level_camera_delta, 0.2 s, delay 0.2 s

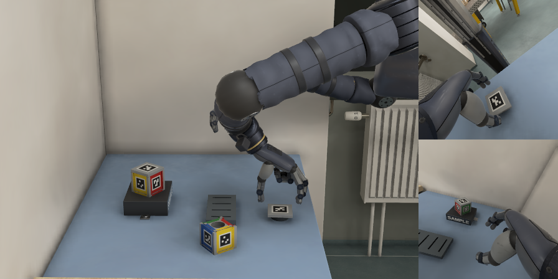R 49 567 1651, -25 87 -42, -97 -21 16, 63, tips 15 8 124, 23 86 125, 6 86 125, -10 40 66, -21 39 60. L 164 664 1430, 2 100 0, -100 2 9, 75, tips 15 -2 124, 23 -92 125, 6 -91 125, -10 -40 66, -21 -39 60. Camera 718, 0 34 94, 100 1 0

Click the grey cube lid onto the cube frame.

R500500500500500500501t500500500i500500500m500500500r500500500l500500500 L501505500500500500500t500500500m500500500r500500500l500500500
